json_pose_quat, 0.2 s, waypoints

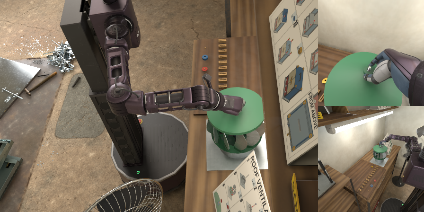R 480 -442 259, 15 45 -88, 96 -28 2, 12, tips 13 22 104, 13 56 105, 6 38 53, -8 36 47, -18 35 43. Base. Camera 379 -1284 1356, -13 62 -77, 98 -2 -18
{"arm": {"position": [0.480, -0.442, 0.259], "rotation": [0.139, -0.774, -0.583, -0.202], "gripper": 0.012, "thumb": [0.013, 0.022, 0.104], "index": [0.013, 0.056, 0.105], "middle": [0.006, 0.038, 0.053], "ring": [-0.008, 0.036, 0.047], "little": [-0.018, 0.035, 0.043]}, "base": [0.000, 0.000, 0.000]}

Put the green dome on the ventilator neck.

{"arm": {"position": [0.479, -0.442, 0.244], "gripper": 0.000, "thumb": [0.014, 0.033, 0.101], "index": [0.015, 0.042, 0.101], "middle": [0.005, 0.038, 0.053]}}
